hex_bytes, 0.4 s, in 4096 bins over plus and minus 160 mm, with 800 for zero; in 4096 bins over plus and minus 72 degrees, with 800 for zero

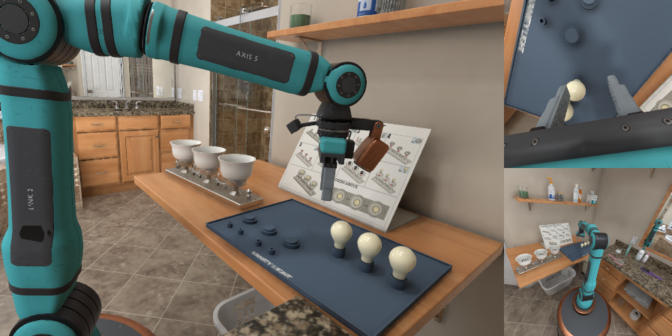R 173 214 634, 0 100 1, 17 -1 98, 56. Base. Camera 1156, 1 26 97, 100 -5 0

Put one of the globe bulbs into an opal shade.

6CB6B68C47F68027557DD800800800
